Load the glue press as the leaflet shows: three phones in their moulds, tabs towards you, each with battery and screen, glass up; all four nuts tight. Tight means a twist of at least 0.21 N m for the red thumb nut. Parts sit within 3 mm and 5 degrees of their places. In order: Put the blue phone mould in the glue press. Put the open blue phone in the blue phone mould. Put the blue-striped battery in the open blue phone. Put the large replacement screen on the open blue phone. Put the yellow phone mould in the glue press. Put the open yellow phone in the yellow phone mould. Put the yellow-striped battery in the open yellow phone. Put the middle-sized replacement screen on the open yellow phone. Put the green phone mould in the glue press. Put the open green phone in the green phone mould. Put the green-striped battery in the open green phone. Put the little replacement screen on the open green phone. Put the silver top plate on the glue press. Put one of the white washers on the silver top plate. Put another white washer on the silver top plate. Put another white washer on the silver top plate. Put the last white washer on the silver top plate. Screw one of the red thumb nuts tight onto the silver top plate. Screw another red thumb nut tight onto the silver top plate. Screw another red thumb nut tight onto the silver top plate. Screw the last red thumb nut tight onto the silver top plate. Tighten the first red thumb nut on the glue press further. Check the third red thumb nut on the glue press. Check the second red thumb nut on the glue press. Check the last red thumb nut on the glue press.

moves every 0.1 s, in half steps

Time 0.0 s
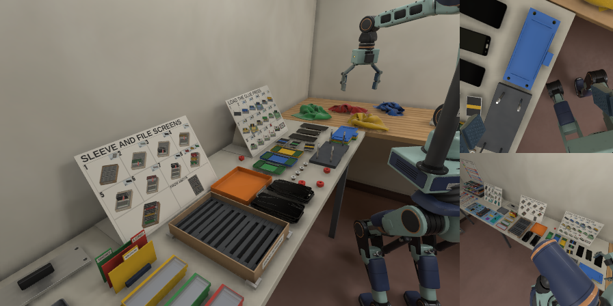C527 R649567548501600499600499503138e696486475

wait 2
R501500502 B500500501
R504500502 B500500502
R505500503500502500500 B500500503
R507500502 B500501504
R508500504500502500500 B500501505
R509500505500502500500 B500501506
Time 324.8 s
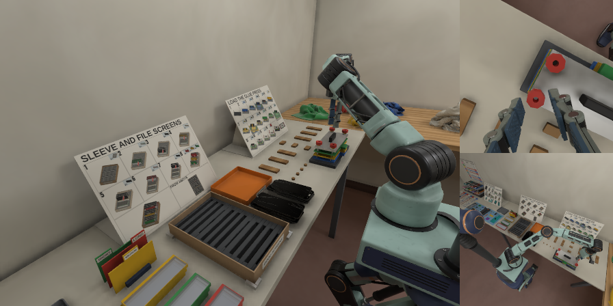C527 R620602536500600500512500401038e583534457

R498506501500488500500
R498514501500476500500
R500518500500468500500
R500518500502466499500
R500516500502472499500
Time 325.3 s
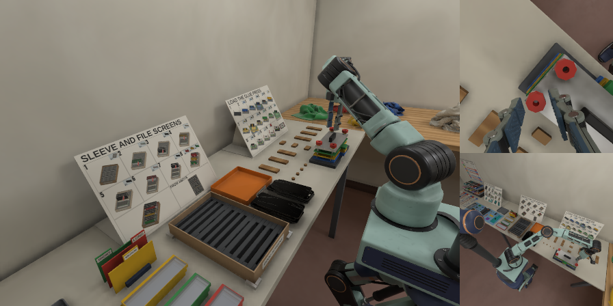C527 R620606537500600500536500407038e583533457

R498512501500478500500
hold
R502502499500498500482
R500500500
hold
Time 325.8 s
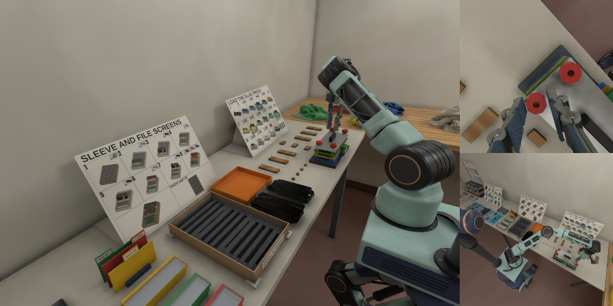C527 R620607537500600500542500409027e583533457

hold
hold
hold
R500500500500504500493
R500500500500528500504
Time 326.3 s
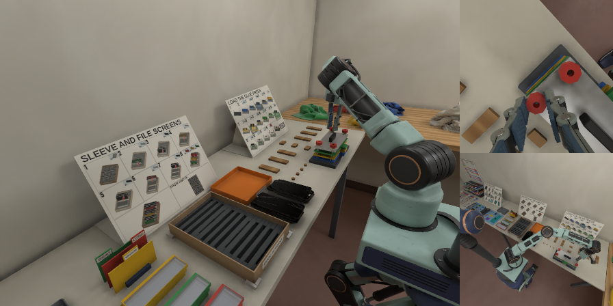C527 R620607537500600500539500408025e583533457

R500500500500550500500
R500500500500550500500e492512503
R500500500500542500500
R500500500500536500490
R500502500500534500490
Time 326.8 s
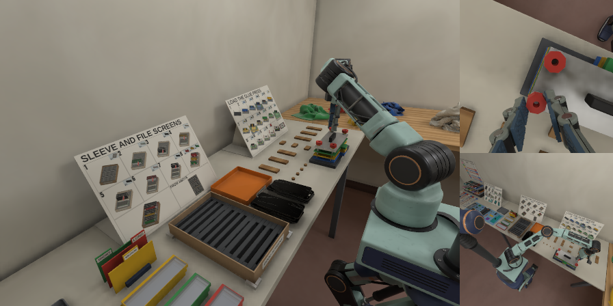C527 R620607537500600500500500400027e581535457

R502502499500520500500
R500502500500508500500
hold
hold
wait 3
R500500500500502500515
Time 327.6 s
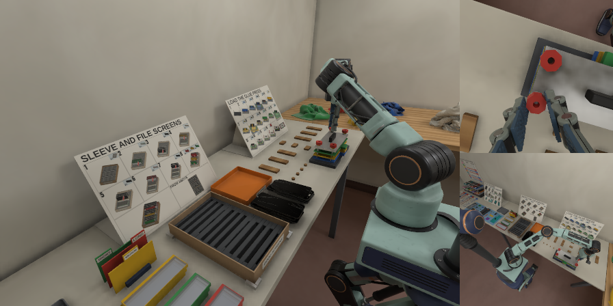C527 R620607537500600500495500400027e581536457

R500500500500502500511
hold
R500500500
hold
hold
R502486499
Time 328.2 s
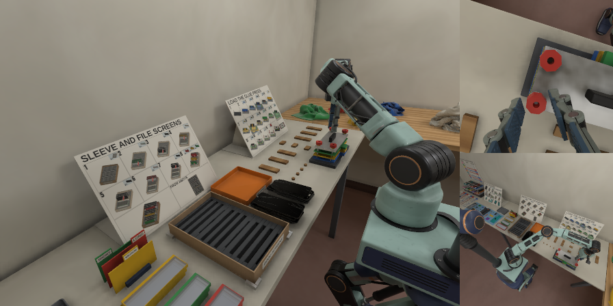C527 R620607537500600500494500400038e581536457

R505470496
R522460485500496500500
R537464473500492500500
R548480464500490500500e504478489
R548498464500490500500
